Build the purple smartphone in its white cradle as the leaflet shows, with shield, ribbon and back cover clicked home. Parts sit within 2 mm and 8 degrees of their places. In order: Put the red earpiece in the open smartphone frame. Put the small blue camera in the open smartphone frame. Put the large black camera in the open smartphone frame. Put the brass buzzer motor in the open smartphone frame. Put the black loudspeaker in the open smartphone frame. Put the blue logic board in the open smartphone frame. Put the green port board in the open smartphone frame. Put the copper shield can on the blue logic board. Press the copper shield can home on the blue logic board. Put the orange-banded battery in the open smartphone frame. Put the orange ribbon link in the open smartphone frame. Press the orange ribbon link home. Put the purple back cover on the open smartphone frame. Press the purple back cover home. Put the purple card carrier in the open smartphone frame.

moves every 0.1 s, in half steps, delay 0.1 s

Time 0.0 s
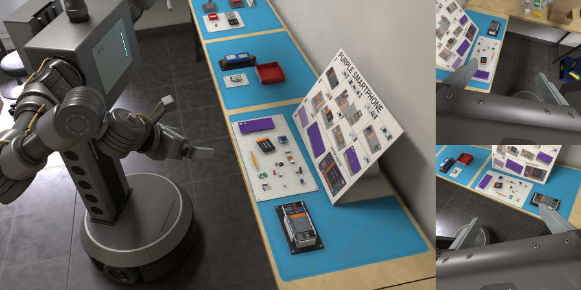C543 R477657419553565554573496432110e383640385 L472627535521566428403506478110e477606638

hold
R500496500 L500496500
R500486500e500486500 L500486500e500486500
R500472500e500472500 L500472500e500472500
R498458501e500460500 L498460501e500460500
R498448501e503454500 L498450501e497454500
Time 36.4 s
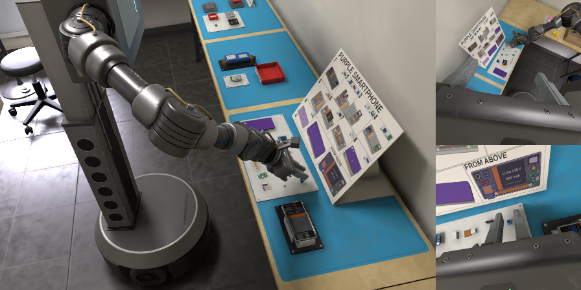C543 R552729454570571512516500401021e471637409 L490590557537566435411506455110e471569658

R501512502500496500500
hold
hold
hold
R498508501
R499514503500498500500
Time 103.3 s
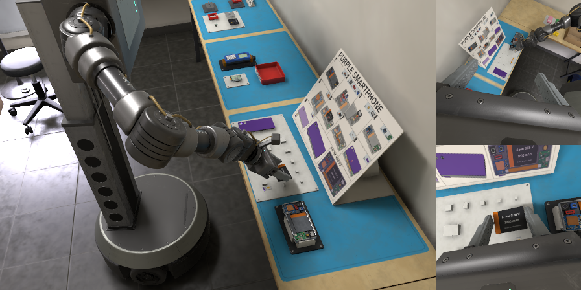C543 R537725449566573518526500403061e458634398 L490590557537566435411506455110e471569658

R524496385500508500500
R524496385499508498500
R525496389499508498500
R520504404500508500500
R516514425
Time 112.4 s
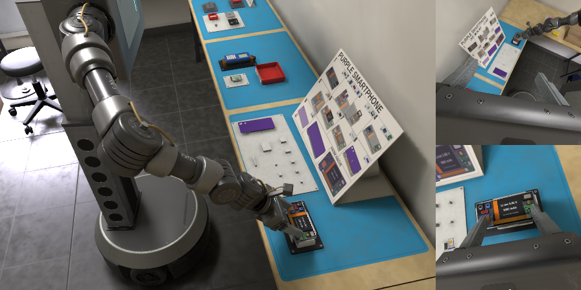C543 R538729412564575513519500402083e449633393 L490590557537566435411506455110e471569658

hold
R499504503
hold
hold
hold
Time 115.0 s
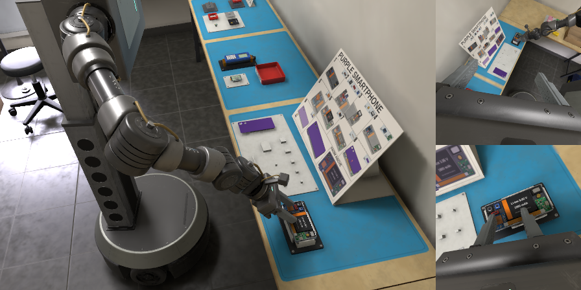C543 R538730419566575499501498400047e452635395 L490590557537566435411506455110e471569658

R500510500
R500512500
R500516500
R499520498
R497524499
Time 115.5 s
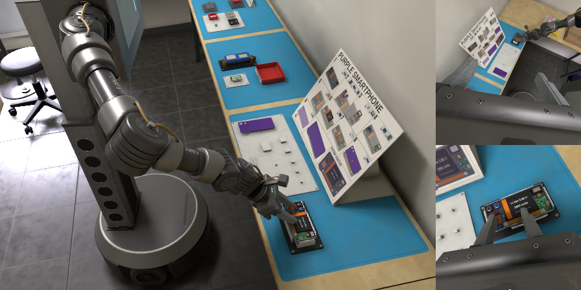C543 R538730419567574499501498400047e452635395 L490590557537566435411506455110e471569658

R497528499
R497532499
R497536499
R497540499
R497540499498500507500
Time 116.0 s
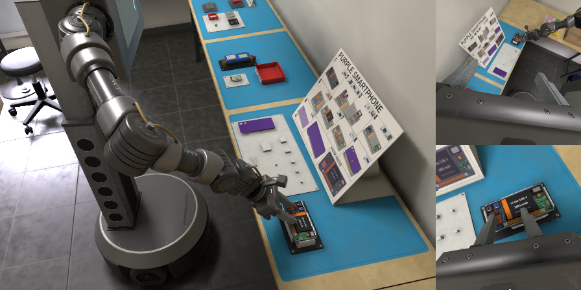C543 R538730419568573499501499400047e452636395 L489590558538566435411507455110e471569658

hold
hold
R497528499
R498512501e510488503
R496488512
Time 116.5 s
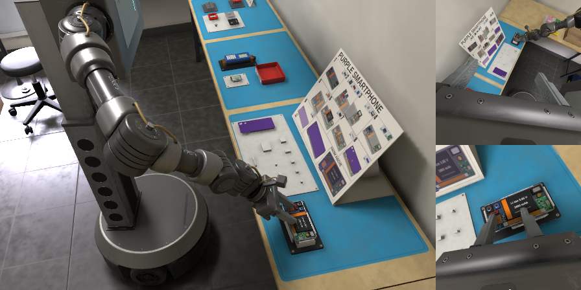C543 R538730419568573499500499400047e452635395 L489590558538566435411506455110e471569658

R494464533498498505522
R490458566498496501500
R482472595500496500500
R478490614500494500500
R481500615502496499500e543510528
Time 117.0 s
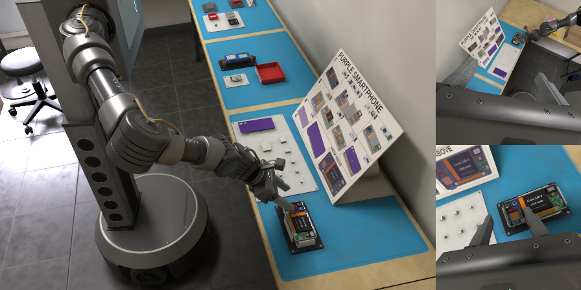C543 R535724433566575500503498400069e455633396 L490590557538566435411506455110e470569658

R483506616502494499500e551514536
R482506612e555516541
R479504616500494500500e557520546
R479502616502494499500e558522554
R480502618
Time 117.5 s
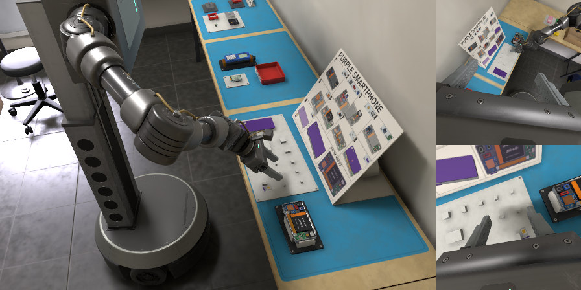C543 R531725462567574504507499400069e469637407 L490590557537566435411506455110e471569658

R481504615502496499500
R481504615501494497500
R481504615e562530587
R480502613500496500500e562530596
R481502615500494500500e554536603
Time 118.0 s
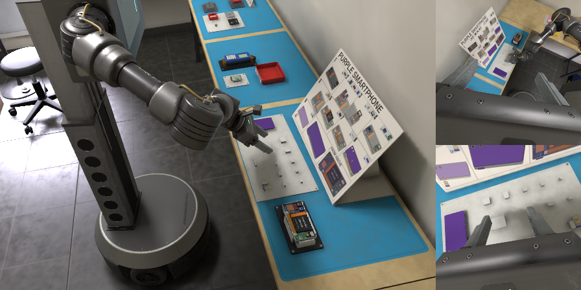C543 R526726492568573507511500401069e484645427 L490590557537566435411506455110e471569658

R481504615e544548607
R481506611502496499500e533550610
R484510595502496499500e520544595
R486518572e512536573
R493522542
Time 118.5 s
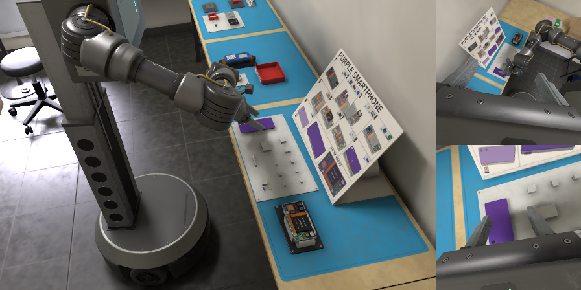C543 R522727518567573511515500401069e492655452 L490590557537566435411506455110e471569658

R496522517
R498514501
hold
hold
R500500500
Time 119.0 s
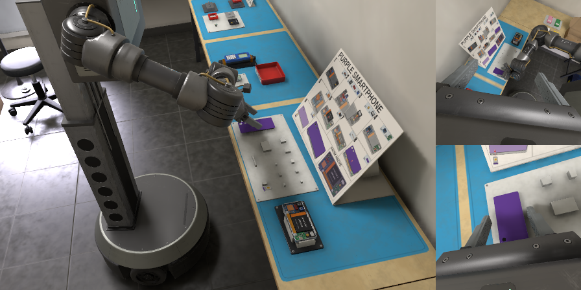C543 R521731522567573511515501401069e492657454 L490590557537566435411506455110e471569658

hold
hold
R501508502499498498500
R503516501
R503518501
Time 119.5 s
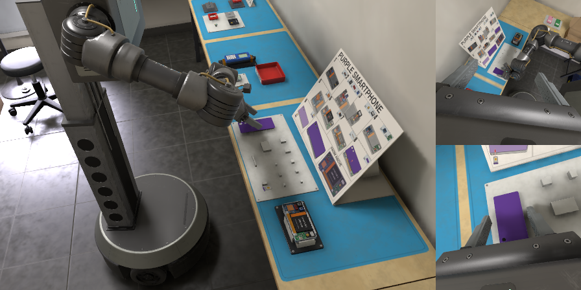C543 R521732522568573511516500401069e492656454 L490590557537566435411506455110e471569658

R500514500
R500510500
R500508500
hold
hold
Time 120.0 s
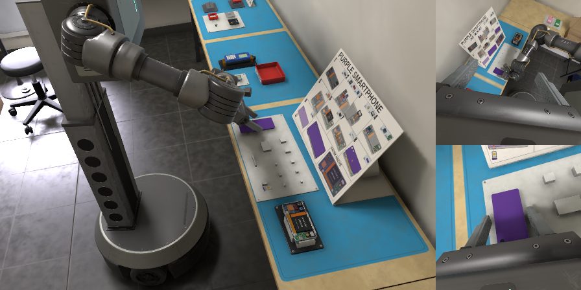C543 R521735522568573511516500401069e492655455 L490590557537566435411506455110e471569658

hold
R498500501500500500488
hold
hold
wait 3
R499486498
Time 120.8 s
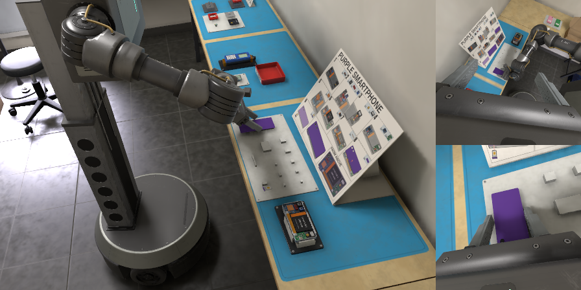C543 R521735523568573511516500401059e492655455 L490590557537566435411506455110e471569658

R500474496500502500500
R504464477500510500500
R507466457500518500500
R509472441500522500500e480534487
R509486441500524500500e495514504
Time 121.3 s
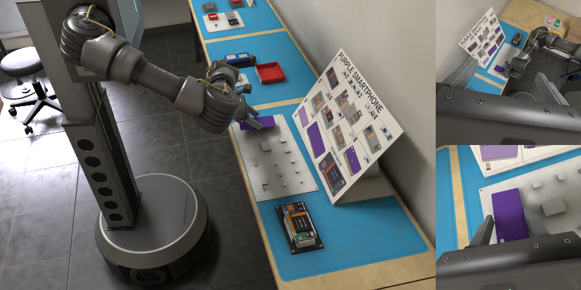C543 R522728515568573505507500400059e489661451 L490590557537566435411506455110e471569658

R508494445500524500500e531452529
R511498435500528500500e552398550
R516496416497536499500e557384551
R517496403497540499500e536408537
R514494400498540501500e519432521
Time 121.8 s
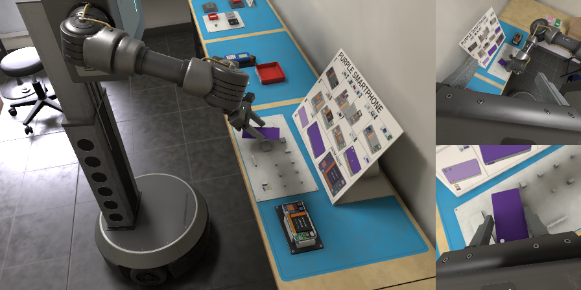C543 R525727497568572487480501402059e498643459 L490590557537566435411506455110e471569658

R512496401498540501500e515446505
R514496400498540501500e509450501
R513496402498540501500e506452500
R512494405498540501500e506452498
R513494407500540500500e502460484
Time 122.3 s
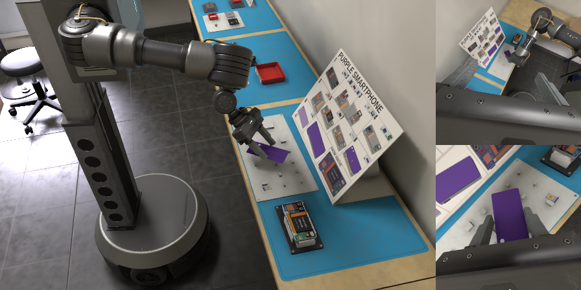C543 R528726473559572464449500414059e500630459 L490590557537566435411506455110e471569658

R512494405500540500500
R511496403500540500500
R511496403500540500500
R513496407500538500500
R511496408500538500500
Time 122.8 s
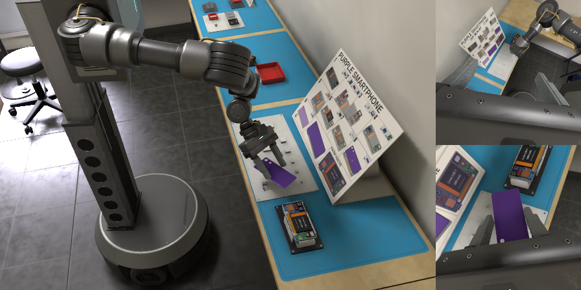C543 R531725449544572447422500437059e497627448 L490590557537566435411506455110e471569658

R511494408500538500500
R511494408500538500500
R511496408500538500500
R510498406500538500500
R511502418500534500500
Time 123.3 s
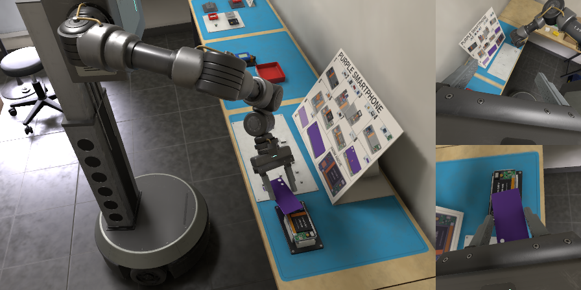C543 R534724425523573435406500466059e494628439 L490590557537566435411506455110e471569658

R508506434500528500500
R505510457500518500500
R502514478498510501500
R501512491
R499506498
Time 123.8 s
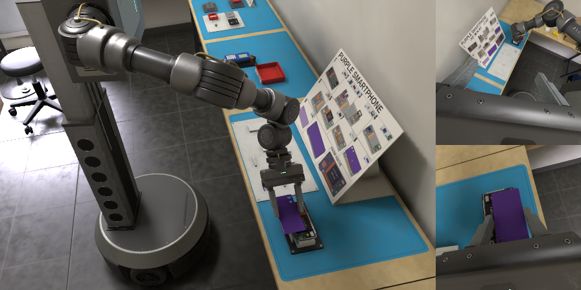C543 R535727415513572432402499481059e493632438 L490590557537566435411506455110e471569658

hold
hold
hold
R512500497
R524502495502500499500
R529504493
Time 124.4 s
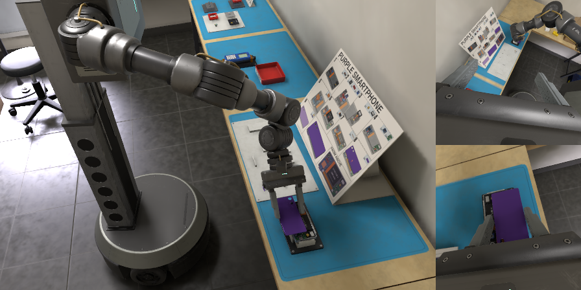C543 R537727414513573432402500481059e493632439 L490590557537566435411506455110e471569658

R528506493
R523506493e502518510
R517508495e497518503
R509506496
R504506499
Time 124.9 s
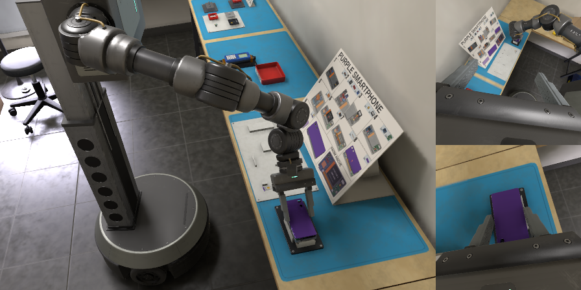C543 R542729412513573433402500481059e494636441 L490590557537566435411506455110e471569658

R500504500
hold
hold
R498498501500502500500
hold
hold
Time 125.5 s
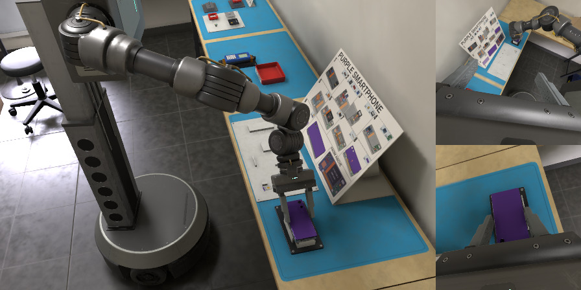C543 R542729413512573433402500482059e494636442 L490590557537566435411506455110e471569658

R500500500
hold
hold
R500500500500500500504
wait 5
R500498500
R500496500500500500460
R500494500
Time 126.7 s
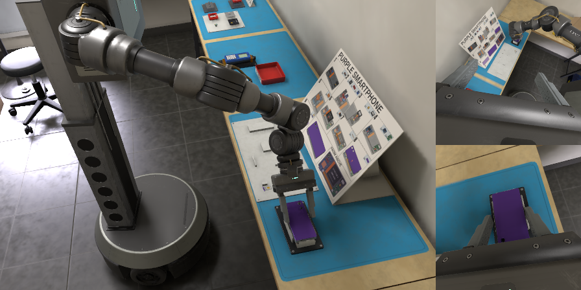C543 R542729413512573433402500482063e494636442 L490590557537566435411506455110e471569658

R497496499499502498500
hold
R500502500500500500500
hold
R500502500
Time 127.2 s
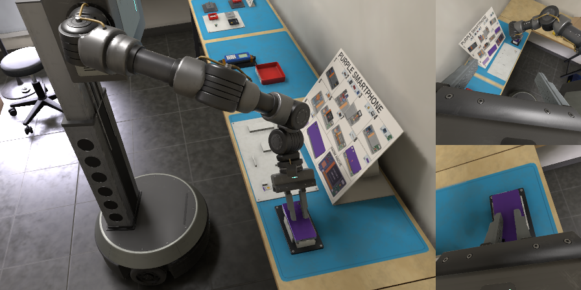C543 R542729412512573432402500482023e494636442 L490590557537566435411506455110e471569658

R498504501
R498506501
R500508500
R500510500
R500512500
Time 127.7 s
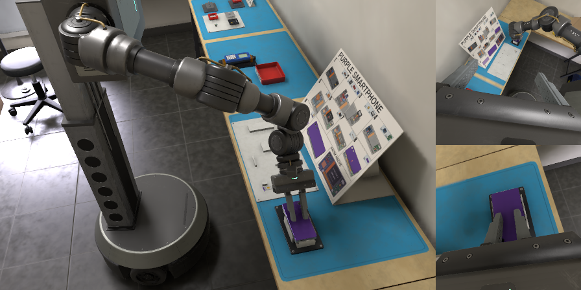C543 R542729412512573432402500482023e494637442 L490590557537566435411506455110e471569658

R500516500
R500520500
R500524500
hold
hold
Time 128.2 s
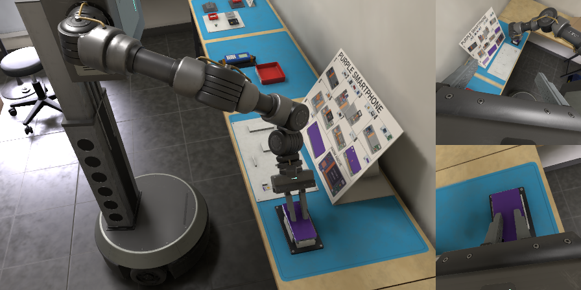C543 R542730413513571431402501482023e494638443 L489590558538566435411506455110e471569658

hold
R499510498
R500496500505498502500
R496482506507490506500
R490470513508482510500
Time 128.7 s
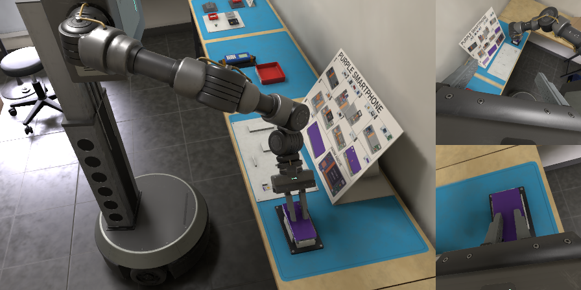C543 R542729413513573433402499479023e494636441 L491590557537566435411506455110e471569658

R483472522510472513500
R480482525510468515500
R480492525511466517500
R484500526511464517500e479480459
R484502526511464517500e477486458
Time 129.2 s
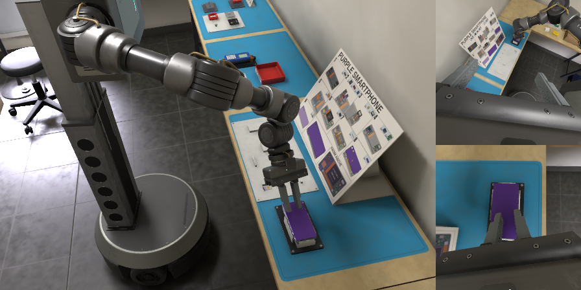C543 R538725419520581445412489453023e489627430 L490590557537566435411506455110e471569658

R482504526511464517500e478488461
R481502529512464519500e480488467
R479504530512464519500e475502465
R481502529511466517500
R481506527511466517500
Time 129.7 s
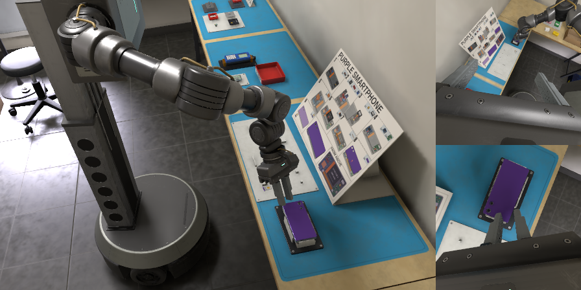C543 R533725426522589460434483427023e484625421 L490590557537566435411506455110e471569658

R481506527511466517500
R481504529511464517500
R481504529511464517500
R481504529511464517500
R479504528512464519500
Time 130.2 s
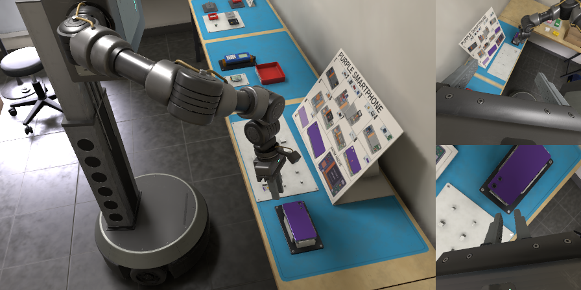C543 R528727433518595475463483409023e481623417 L490590557537566435411506455110e471569658

R479504530511466517500
R479504530511466517500
R479504530511466517500
R479504530512464519500
R479506530512464519500
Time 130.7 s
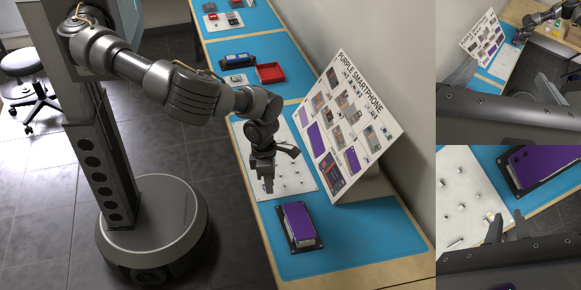C543 R523728441509599488495489401023e480623417 L490590557537566435411506455110e471569658

R479508530511464517500
R479510528511466517500e504516505
R482512524510470515500
R484516519509478512500
R492516512505486507500
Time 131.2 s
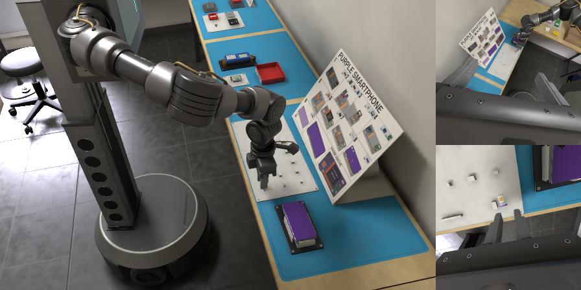C543 R518730447497600498523499403023e481625418 L490590557537566435411506455110e471569658

R496518506501494504500
R499512503
hold
hold
hold
R500506500502498495500
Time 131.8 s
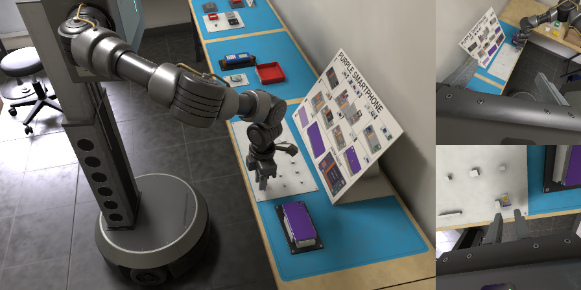C543 R518733448495600499526500403023e482627419 L490590557537566435411506455110e471569658

R499512498503498490500
R497518499
R500520500500500496500
R500518500
R503514501
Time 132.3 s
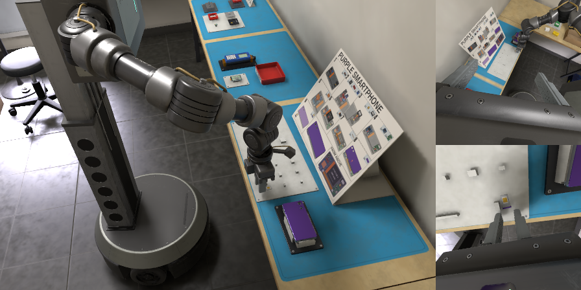C543 R518737448500600500527500404023e480630418 L490590557537566435411506455110e471569658

R504510500
R503508501
hold
R500506500
hold
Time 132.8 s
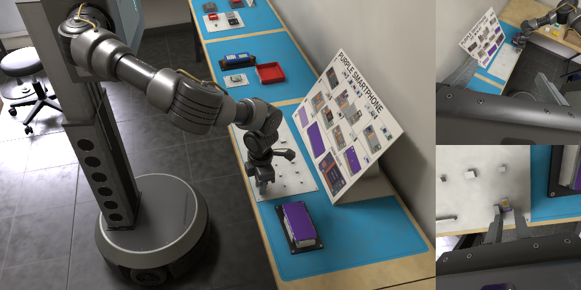C543 R518739448500600500527500404023e481631418 L490590557537566435411506455110e471569658

hold
R500502500500500500492
hold
hold
hold
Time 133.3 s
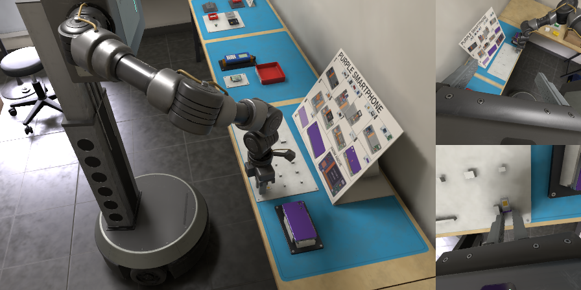C543 R518739448500600500527500404017e481631418 L490590557537566435411506455110e471569658

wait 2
R502492499
R501478497
R501460487
R502448471501502497500
R508452445501504497500
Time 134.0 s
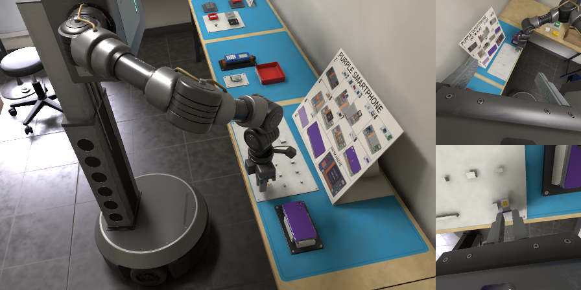C543 R519732446501600500526500404017e479627415 L491590557537566435411506455110e471569658

R514464421500506496500
R517482407500506496500
R517496407502506495500
R514516428
R509530453499504498500e497516499
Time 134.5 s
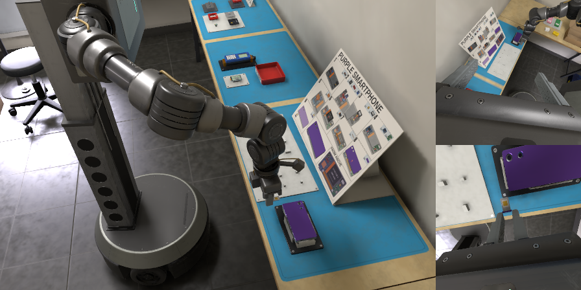C543 R522729425504600502522501402017e471624407 L490590557537566435411506455110e471569658

R505532479e502514506
R502524495e502510506
Re501504504
hold
R500500500
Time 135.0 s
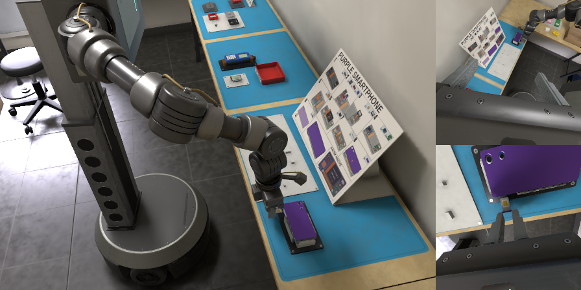C543 R523734422505600501521500402017e472627408 L490590557537566435411506455110e471569658

hold
hold
R504500500
R509498501
R509498501
R507500502
